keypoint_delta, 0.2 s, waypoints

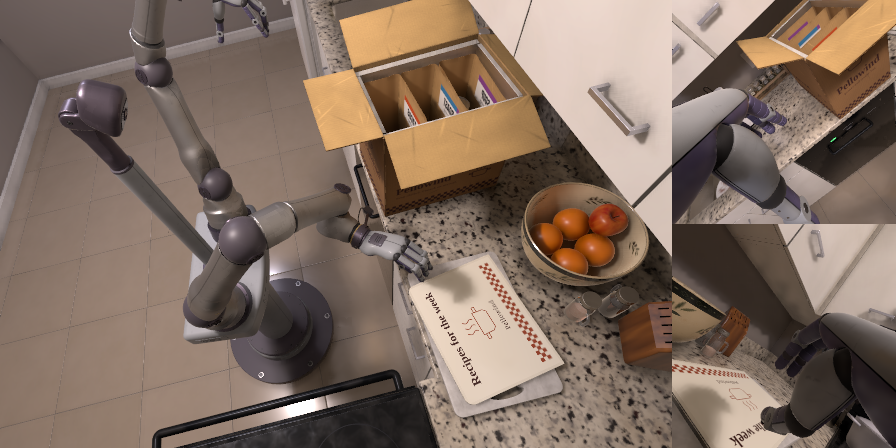R 98 879 391, 62 67 -42, 56 -75 -36, 48, tips 16 16 137, 25 80 138, 6 80 138, -15 81 134. L -330 575 981, 0 100 0, -99 0 -10, 106, tips 17 12 136, 28 -115 137, 6 -116 138, -18 -116 134. Camera 1010, -11 85 52, 99 12 0

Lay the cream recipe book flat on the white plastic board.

R486460477502500507501509513t500505500i500500499m500500500r500500500 L500500500500500500500500500
